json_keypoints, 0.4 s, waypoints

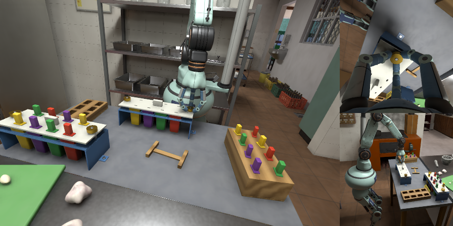R 351 90 112, 0 0 -100, 99 15 0, 23, tips 0 -20 146, 17 10 146, -17 10 146. Base. Camera 947 177 383, -86 -24 -45, -31 95 8
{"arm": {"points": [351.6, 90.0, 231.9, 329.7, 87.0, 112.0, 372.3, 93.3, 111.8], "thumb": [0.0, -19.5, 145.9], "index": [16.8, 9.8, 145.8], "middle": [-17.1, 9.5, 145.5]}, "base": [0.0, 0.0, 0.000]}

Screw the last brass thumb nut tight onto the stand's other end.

{"arm": {"points": [351.2, 90.8, 233.0, 340.6, 100.9, 113.0, 361.3, 81.5, 112.9], "thumb": [0.0, -7.7, 140.7], "index": [1.9, 1.1, 137.7], "middle": [-2.8, 1.5, 137.7]}, "base": [-0.1, -0.1, 0.000]}
